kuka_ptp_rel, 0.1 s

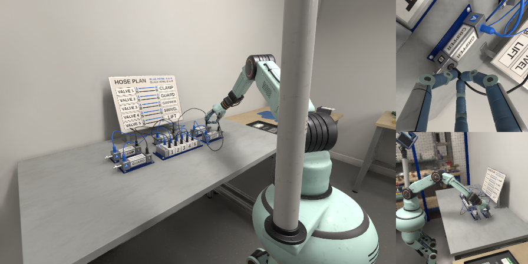R joints 34 51 69 65 46 -96, 667 -276 939, 64 29 -71, 68 20 70, 7, tips 0 -18 146, 9 1 143, -7 1 142. Torso joints 279. Base. Camera -211 589 1321, 70 -62 -36, -66 -75 3

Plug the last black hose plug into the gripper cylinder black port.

PTP_REL {A1 0.01, A2 0.32, A3 0.11, A4 0.41, A5 -0.31, A6 -0.41}
GRIP(0.0)
